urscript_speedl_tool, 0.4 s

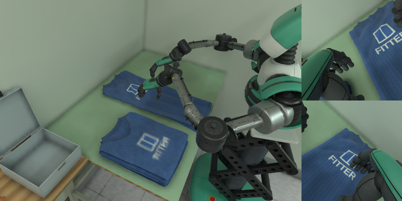R 101 648 1006, -3 99 -10, -98 -1 20, 65, tips 15 7 125, 21 87 125, 4 86 125, -13 87 122, -28 89 109. L 50 653 839, 3 99 9, 91 1 -42, 64, tips 15 -7 124, 21 -87 126, 4 -86 125, -13 -87 122, -28 -89 109. Base. Camera 792, 5 63 77, 100 -8 0

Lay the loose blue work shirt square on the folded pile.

speedl(in_tool([0.000, 0.000, 0.000, 0.00, 0.00, 0.00]), a=5) # right
rq_move(83) # right
set_thumb([0.000, 0.000, 0.000]) # right
set_index([0.000, 0.000, 0.000]) # right
set_middle([0.000, 0.000, 0.000]) # right
set_ring([0.000, 0.000, 0.000]) # right
set_little([0.000, 0.000, 0.000]) # right
speedl(in_tool([-0.001, -0.001, -0.001, 0.00, 0.00, 0.00]), a=5) # left
rq_move(85) # left
set_thumb([0.000, 0.000, 0.000]) # left
set_index([0.000, 0.000, 0.000]) # left
set_middle([0.000, 0.000, 0.000]) # left
set_ring([0.000, 0.000, 0.000]) # left
set_little([0.000, 0.000, 0.000]) # left
set_base([0.006, 0.036, -0.309])
